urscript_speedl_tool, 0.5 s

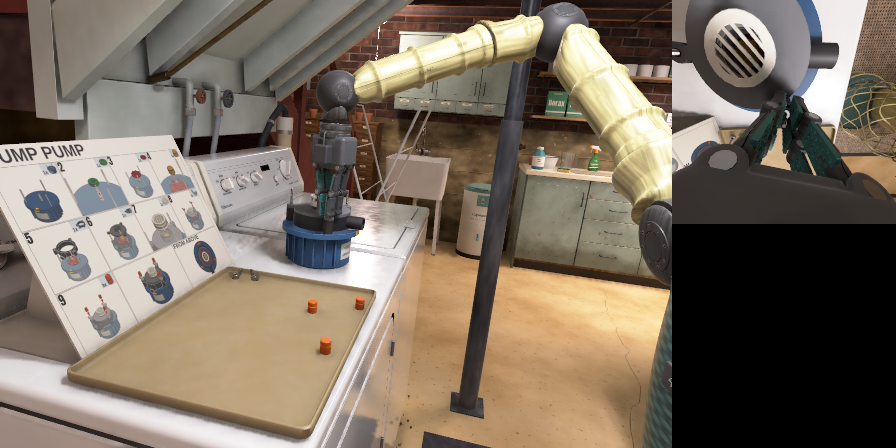R 1 200 952, 0 100 0, 83 0 -55, 8. Camera 342, 2 24 97, 100 -7 0

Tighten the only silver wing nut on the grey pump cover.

speedl(in_tool([0.000, 0.000, 0.000, 0.01, -0.01, 1.16]), a=5)
rq_move(254)
